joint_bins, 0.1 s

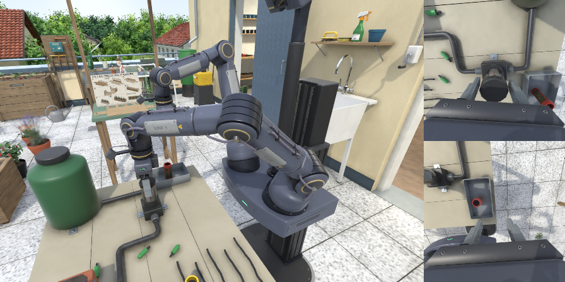R joints -5 5 4 101 -21 78 14, 388 -243 1023, 0 0 -100, 0 -100 0, 54. L joints -16 52 26 69 -38 79 -141, 520 -25 932, 0 0 -100, -16 -99 0, 63. Torso joints 444. Base. Camera 563 584 1386, -38 -81 -45, -90 43 -1

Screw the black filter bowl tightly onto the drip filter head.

128 128 128 128 128 128 128 124 128 128 128 128 128 128 128 185 128 128 128 128
